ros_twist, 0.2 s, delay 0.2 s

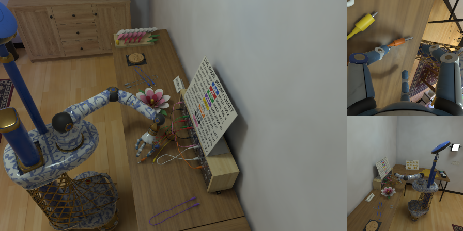R 420 -201 43, -57 -13 -81, -75 49 45, 80, tips 0 -48 147, 42 24 147, -42 24 147. Base. Camera 49 -1073 1430, 38 56 -74, 86 -51 5

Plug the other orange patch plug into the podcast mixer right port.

twist: {linear: {x: -0.018, y: 0.085, z: -0.003}, angular: {x: 0.00, y: 0.00, z: 0.00}}
gripper: {position: 0.080}
thumb: {thumb_x: 0.000, thumb_y: 0.000, thumb_z: 0.000}
index: {index_x: 0.000, index_y: 0.000, index_z: 0.000}
middle: {middle_x: 0.000, middle_y: 0.000, middle_z: 0.000}
cmd_vel: {linear: {x: 0.000, y: 0.000}, angular: {z: 0.00}}
